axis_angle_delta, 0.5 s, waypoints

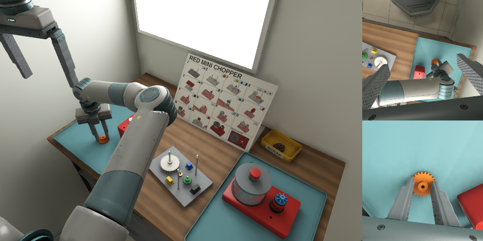R 601 58 25, 0 0 -100, 52 -85 0, 32. L 435 1 461, 0 0 -100, 0 100 0, 128. Camera 48 -456 803, 68 19 -71, 27 -96 0

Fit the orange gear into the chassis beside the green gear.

right position: 0.0 0.0 0.0; gripper: 0.8
left position: 0.0 0.0 0.0
